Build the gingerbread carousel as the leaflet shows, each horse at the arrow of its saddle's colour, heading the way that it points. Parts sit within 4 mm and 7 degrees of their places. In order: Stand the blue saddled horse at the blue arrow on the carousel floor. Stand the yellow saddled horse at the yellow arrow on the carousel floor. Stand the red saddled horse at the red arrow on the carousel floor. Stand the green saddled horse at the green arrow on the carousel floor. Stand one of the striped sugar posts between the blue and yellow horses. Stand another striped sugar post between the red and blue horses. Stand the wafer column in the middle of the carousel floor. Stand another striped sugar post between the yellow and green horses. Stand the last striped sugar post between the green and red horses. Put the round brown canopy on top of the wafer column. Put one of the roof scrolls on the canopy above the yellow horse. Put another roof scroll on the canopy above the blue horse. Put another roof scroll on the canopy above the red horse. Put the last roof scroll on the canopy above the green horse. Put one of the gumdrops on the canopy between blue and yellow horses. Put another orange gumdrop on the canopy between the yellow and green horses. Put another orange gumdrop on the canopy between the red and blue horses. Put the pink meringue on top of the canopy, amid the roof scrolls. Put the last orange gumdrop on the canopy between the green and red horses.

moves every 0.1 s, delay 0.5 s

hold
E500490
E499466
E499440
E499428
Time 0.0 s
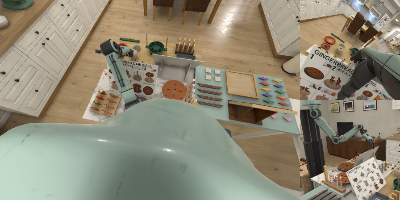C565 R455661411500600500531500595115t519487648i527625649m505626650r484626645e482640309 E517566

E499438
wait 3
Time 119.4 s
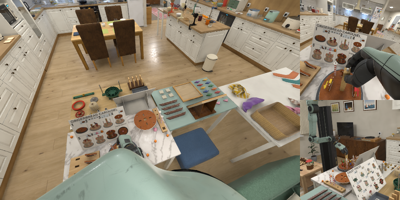C549 R449702326461592497482496598021t519535649i531576650m508574650r486551567e524657225 E554550

Rr500500504
R500495499
R500488499r500500502
R500479500r500500501
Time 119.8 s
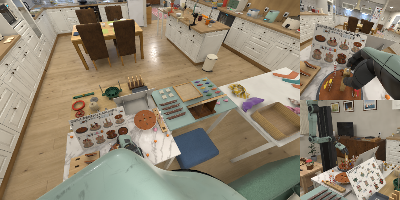C549 R449702326461592497482496598041t519526649i531585650m508586650r486548575e524657225 E554550

R500471500
R500471500
R500478500
R500487500
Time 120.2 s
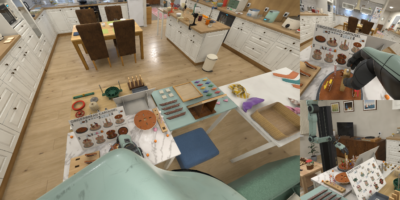C549 R449699326461592497483496598042t519526649i531586650m508587650r486548579e524657225 E554550

R500495500
R500499500
hold
hold
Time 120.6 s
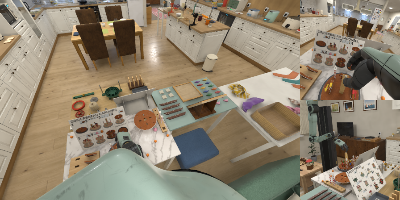C549 R449688326461592497483496598042t519526649i531586650m508587650r486548580e523658226 E554550

R506495506500501499500t501504500i500496500m500496500
R513491514500503498500i499498500m500498500
R523495525501505497500t501509498i499496499m500496498r500501498
R532501535501507496500t500501500i500499500m500498500r500501500
R538506541501508494500t500503500i500497500m500498500r500500499
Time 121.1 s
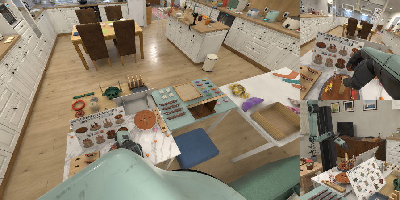C549 R449686326461592497482496598042t519526649i531586650m508587650r486548580e523658227 E554550

R540508544501509493500t499497501i500501500m500501501r500499501
R541510545501511493500i500501500m500501500
R541510546501511492500r500500501
R541510546500511491500t500499500
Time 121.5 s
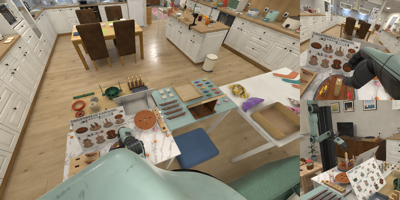C549 R457684334464593500488496599031t520532648i530582649m508583649r486549579e518659231 E554550

R541510546499512492500
R541510546499512492500m500499500
R541510546499511492500
R541510546498511492500
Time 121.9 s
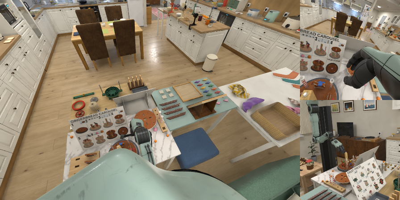C549 R475688354473596505502496600034t519530649i530583650m508583650r486548579e512660242 E554550

R541510546498511493500
R542509546498511494500
R541510546498510494500
R537511543498508495500
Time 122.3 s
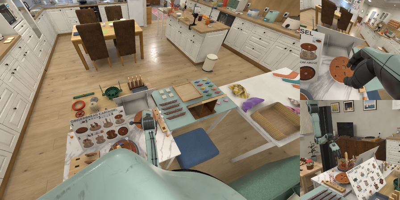C549 R494693374485599506518497598034t519530649i530583650m508583649r486548580e510659260 E554550

R532513536498506496500
R522515524499505497500
R510515511
R503509503501501498500
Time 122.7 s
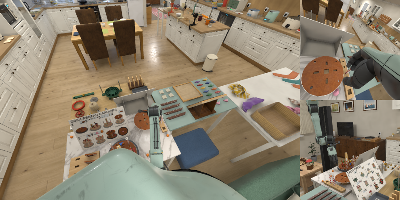C549 R513698394494600502534500594034t519530649i530583650m508582649r486548580e512654281 E554550

hold
R499500500
R499501500
hold
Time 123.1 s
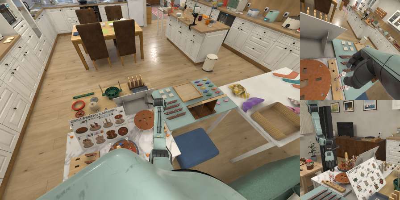C549 R526704407498600499542502591034t519530649i530583650m508582649r486548580e514649293 E554550

hold
hold
R500509500
R499519500
